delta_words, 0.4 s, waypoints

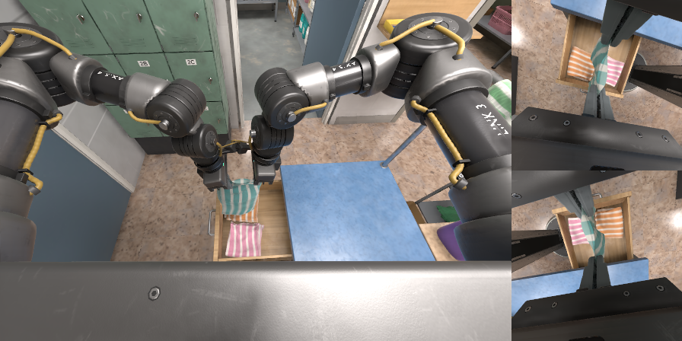R 4 507 282, -14 99 -2, -9 0 100, 3. L -83 517 274, 21 98 2, 9 0 -100, 3. Base. Head 0 58. Camera 1624, 0 85 53, 100 0 0

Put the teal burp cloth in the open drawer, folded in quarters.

R left 6 down 37 away 10 cw 2 tipright 2 open 1 L left 6 down 43 away 12 cw 2 tipright 2 open 1 B500500500 E500500
